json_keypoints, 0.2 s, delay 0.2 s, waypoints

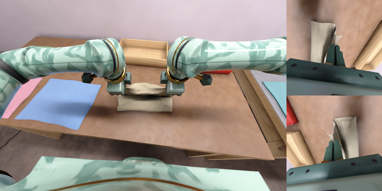R 437 -85 134, 32 -1 -95, -95 0 -32, 2. L 430 105 130, 32 0 -95, 95 2 32, 2. Base. Camera 169 4 481, 54 3 -84, 6 -100 0
{"right": {"points": [399.0, -84.6, 248.0, 447.5, -85.5, 137.7, 426.3, -85.5, 130.6]}, "left": {"points": [391.8, 104.3, 243.6, 440.9, 105.1, 133.5, 419.7, 104.7, 126.3]}, "base": [0.0, 0.0, 0.000]}

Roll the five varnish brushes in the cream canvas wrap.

{"right": {"points": [348.5, -87.5, 217.8, 397.9, -88.5, 107.8, 376.1, -88.6, 100.4]}, "left": {"points": [341.4, 101.2, 213.4, 391.4, 102.1, 103.7, 369.4, 101.7, 96.1]}, "base": [0.1, -0.2, 0.000]}
